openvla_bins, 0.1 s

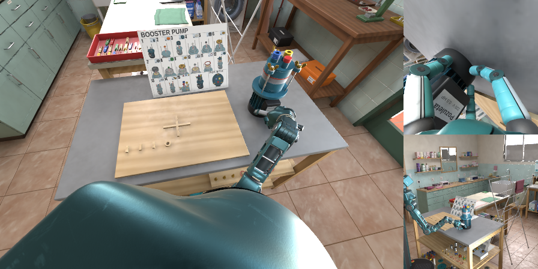R 304 -82 726, -9 -16 98, -81 59 2, 53, tips 0 -49 154, 5 3 151, -43 25 155. Base. Head 34 57. Camera 590, 0 -55 -84

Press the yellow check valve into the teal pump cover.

128 128 128 128 128 128 90 128 128 128 128 128 128 128 128 128 128 128 128 128 128
